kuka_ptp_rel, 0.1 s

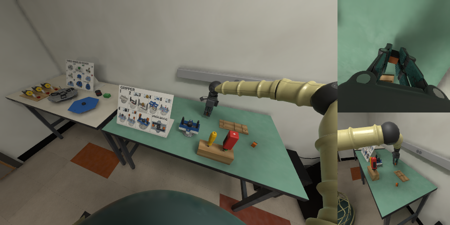R joints 106 25 57 81 109 67 -25, 870 -105 54, 1 0 -100, 96 -29 1, 20. Torso joints 603. Base. Camera 132 21 659, 72 20 -66, 26 -97 0

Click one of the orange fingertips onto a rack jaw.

PTP_REL {A1 1.43, A2 0.54, A3 0.26, A4 2.55, A5 0.14, A6 0.55, A7 0.59}
GRIP(0.7)
